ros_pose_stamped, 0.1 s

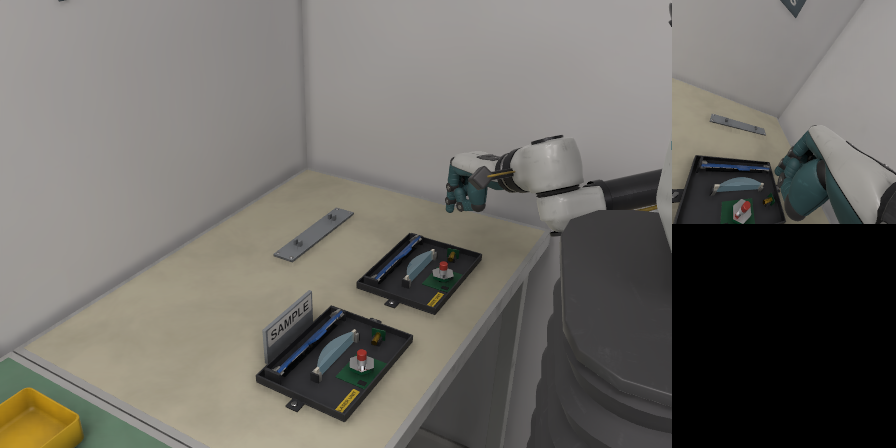R 293 -417 950, 33 -23 -92, 62 -68 39, 0, tips 21 44 81, 18 47 124, 6 43 75, -10 40 66, -22 39 59. Base. Camera 217 608 1477, 23 -85 -48, -97 -25 -1
pose: {position: {x: 0.2927, y: -0.4166, z: 0.9500}, orientation: {x: 0.911, y: 0.359, z: 0.113, w: 0.171}}
gripper: {position: 0.0000}
thumb: {thumb_x: 0.0213, thumb_y: 0.0438, thumb_z: 0.0805}
index: {index_x: 0.0178, index_y: 0.0470, index_z: 0.1243}
middle: {middle_x: 0.0064, middle_y: 0.0434, middle_z: 0.0746}
ring: {ring_x: -0.0101, ring_y: 0.0401, ring_z: 0.0660}
little: {little_x: -0.0221, little_y: 0.0387, little_z: 0.0594}
base: {forward: 0.0000, left: 0.0000, turn_left: 0.000}

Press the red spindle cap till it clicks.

pose: {position: {x: 0.2927, y: -0.4167, z: 0.9498}, orientation: {x: 0.910, y: 0.359, z: 0.113, w: 0.171}}
thumb: {thumb_x: 0.0188, thumb_y: 0.0338, thumb_z: 0.1082}
index: {index_x: 0.0157, index_y: 0.0721, index_z: 0.1288}
middle: {middle_x: 0.0049, middle_y: 0.0494, middle_z: 0.0961}
ring: {ring_x: -0.0106, ring_y: 0.0406, ring_z: 0.0815}
little: {little_x: -0.0216, little_y: 0.0372, little_z: 0.0670}
base: {forward: 0.0001, left: 0.0000, turn_left: 0.000}
